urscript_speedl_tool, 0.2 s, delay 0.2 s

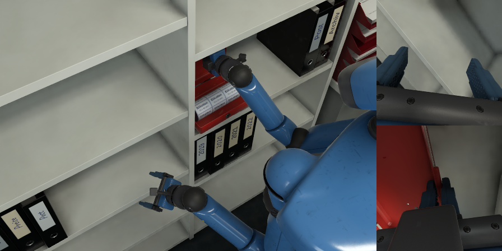R 33 1093 1173, -57 22 79, -13 -98 17, 11. L -141 1334 748, -68 56 47, 31 -36 88, 94. Camera 2214, -1 79 61, 100 1 0

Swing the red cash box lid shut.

speedl(in_tool([-0.001, -0.049, -0.116, -0.07, 0.00, -0.02]), a=5) # right
rq_move(132) # right
speedl(in_tool([0.000, 0.000, 0.000, 0.00, 0.00, 0.00]), a=5) # left
rq_move(0) # left
